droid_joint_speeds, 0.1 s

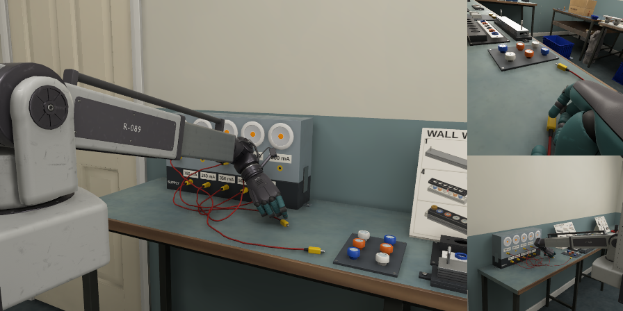R joints -7 77 237 -42 -95 157, 738 -72 837, 34 -35 -87, -73 -69 0, 22, tips 17 20 106, 16 77 105, 6 36 87, -9 31 78, -19 33 70. Torso joints 672. Base. Camera -220 -567 1205, 81 56 -18, 57 -82 1

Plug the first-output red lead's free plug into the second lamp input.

[0.05, 0.01, 0.038, 0.18, -0.34, 0.47, 0.72, 0.000, -0.016, 0.002, -0.011, 0.011, 0.010, 0.000, 0.000, 0.000, 0.000, 0.000, 0.000, 0.000, 0.000, 0.000, 0.000, 0.000, 0.000, 0.00]
